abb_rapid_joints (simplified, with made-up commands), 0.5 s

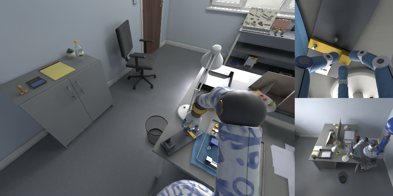R joints -26 41 -6 99 11 40 -43, 509 192 55, -1 6 -100, 55 83 4, 22, tips 0 -18 145, 17 9 146, -18 8 145. Torso joints 478. Base. Head 31 46. Camera 9 193 764, 59 36 -72, 52 -85 0
MoveAbsJ [-25.6,40.9,-5.6,99.0,10.7,39.8,-43.4], v10, fine, tool0;
g_MoveTo 22.4;
Set_thumb [0.0,-18.4,144.8];
Set_index [17.4,8.9,146.2];
Set_middle [-17.7,8.3,145.1];
Set_torso [478.0];
Set_base [0.0,0.0,0.0];
Set_head [31.5,45.8];

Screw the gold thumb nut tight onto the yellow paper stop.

MoveAbsJ [-26.0,36.0,-6.1,98.2,9.5,45.5,-42.2], v100, fine, tool0;
g_MoveTo 28.4;
Set_thumb [0.0,-21.1,145.8];
Set_index [18.9,10.4,146.2];
Set_middle [-19.7,11.4,146.1];
